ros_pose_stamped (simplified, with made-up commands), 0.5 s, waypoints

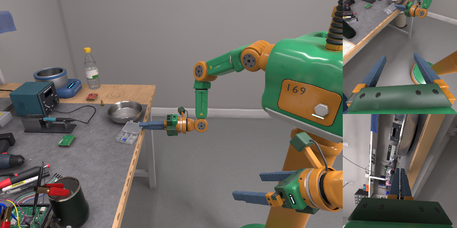R 280 -499 23, 70 -71 -4, -15 -8 -99, 2. L 338 5 137, -9 -76 -65, -99 12 1, 80. Camera 715 166 545, -57 -64 -51, -75 67 -1
right_pose: {position: {x: 0.2801, y: -0.4990, z: 0.0228}, orientation: {x: -0.329, y: 0.643, z: -0.659, w: 0.210}}
right_gripper: {position: 0.0024}
left_pose: {position: {x: 0.3383, y: 0.0054, z: 0.1374}, orientation: {x: 0.604, y: -0.678, z: 0.277, w: 0.316}}
left_gripper: {position: 0.0798}

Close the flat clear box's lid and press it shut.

right_pose: {position: {x: 0.2815, y: -0.4977, z: 0.0310}, orientation: {x: -0.385, y: 0.628, z: -0.660, w: 0.148}}
right_gripper: {position: 0.0051}
left_pose: {position: {x: 0.3383, y: 0.0057, z: 0.1371}, orientation: {x: 0.604, y: -0.678, z: 0.277, w: 0.316}}
